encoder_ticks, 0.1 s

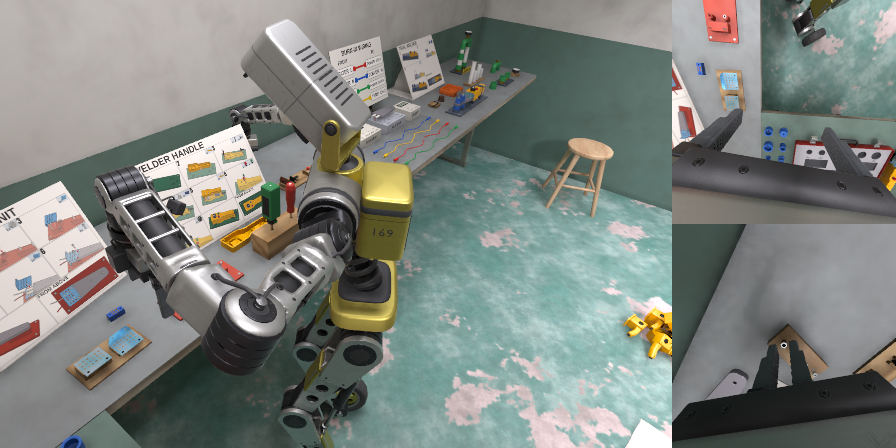R joints 75 64 -92 43 -83 75 49, 442 -605 44, 0 0 -100, -95 -32 0, 16. L joints 147 72 -123 115 -66 103 -89, 339 330 316, 0 0 -100, -77 64 0, 110. Torso joints 433. Base. Camera -3 846 883, 4 -80 -59, -99 -9 6
2900,2779,999,2535,1108,2896,2606,16,3721,2866,650,3360,1298,3222,1039,110,433,0,0,2048

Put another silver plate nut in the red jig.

2887,2768,1001,2516,1115,2884,2597,16,3721,2866,650,3360,1298,3221,1039,110,433,0,0,2048
